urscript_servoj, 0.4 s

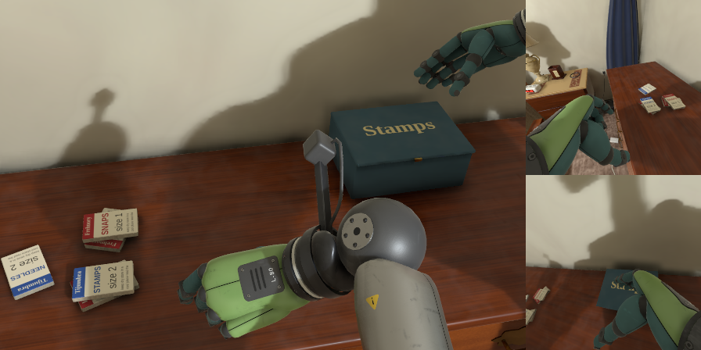R joints 15 33 -3 126 33 -88 93, 529 -247 243, 39 66 -65, 65 -69 -31, 96, tips 15 -12 123, 21 106 124, 4 106 125, -13 107 122, -28 104 102. L joints 37 46 -42 116 17 -86 105, 588 244 200, 41 -31 -86, -64 -77 -2, 51, tips 15 -1 124, 15 -92 125, 7 -44 74, -10 -40 66, -21 -39 60. Camera 338 568 709, 41 -65 -64, -84 -54 1
servoj([0.2591, 0.5833, -0.0484, 2.2044, 0.5692, -1.5384, 1.6316]) # right
rq_move(0) # right
set_thumb([0.015, -0.012, 0.123]) # right
set_index([0.021, 0.106, 0.124]) # right
set_middle([0.004, 0.106, 0.125]) # right
set_ring([-0.013, 0.107, 0.122]) # right
set_little([-0.028, 0.104, 0.102]) # right
servoj([0.6489, 0.7965, -0.7345, 2.0200, 0.2981, -1.4964, 1.8387]) # left
rq_move(118) # left
set_thumb([0.015, -0.001, 0.124]) # left
set_index([0.015, -0.092, 0.125]) # left
set_middle([0.007, -0.044, 0.074]) # left
set_ring([-0.010, -0.040, 0.066]) # left
set_little([-0.021, -0.039, 0.060]) # left

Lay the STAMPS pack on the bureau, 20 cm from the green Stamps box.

servoj([0.2584, 0.5834, -0.0474, 2.2040, 0.5705, -1.5374, 1.6308]) # right
servoj([0.7531, 0.7582, -0.8534, 1.8865, 0.2503, -1.3986, 1.5707]) # left
set_middle([0.006, -0.044, 0.074]) # left
set_ring([-0.010, -0.040, 0.067]) # left
